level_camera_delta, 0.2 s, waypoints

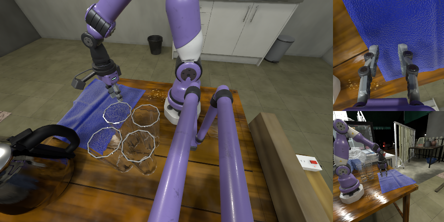R -199 332 339, -4 100 -2, -82 -2 58, 30. Camera 400, 0 78 63, 100 0 0

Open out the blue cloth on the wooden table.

R538505518502476497500
